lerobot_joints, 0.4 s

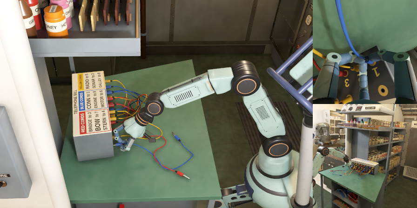R joints 2 12 93 15 27 -52, 632 6 33, 58 9 -81, 62 60 51, 6, tips 0 -8 131, 14 10 132, -8 0 130. Torso joints 82. Base. Camera 534 1001 1112, -4 -76 -65, -100 4 2
{"j1.pos": 2.1, "j2.pos": 12.0, "j3.pos": 93.2, "j4.pos": 14.7, "j5.pos": 27.2, "j6.pos": -51.7, "grip.pos": 4, "thumb_x.pos": 0.0, "thumb_y.pos": -7.6, "thumb_z.pos": 130.6, "index_x.pos": 14.3, "index_y.pos": 9.9, "index_z.pos": 132.1, "middle_x.pos": -8.5, "middle_y.pos": 0.0, "middle_z.pos": 130.1, "t1.pos": 81.6, "forward.pos": 0.0, "left.pos": 0.0, "turn_left.pos": 0.0}

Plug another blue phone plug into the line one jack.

{"j1.pos": 2.4, "j2.pos": 11.1, "j3.pos": 97.6, "j4.pos": 25.2, "j5.pos": 18.4, "j6.pos": -62.1, "grip.pos": 0, "thumb_x.pos": 0.0, "thumb_y.pos": 2.8, "thumb_z.pos": 123.2, "index_x.pos": -3.8, "index_y.pos": -1.9, "index_z.pos": 118.1, "middle_x.pos": 6.5, "middle_y.pos": -3.9, "middle_z.pos": 118.2, "t1.pos": 81.6, "forward.pos": 0.1, "left.pos": 0.0, "turn_left.pos": 0.0}
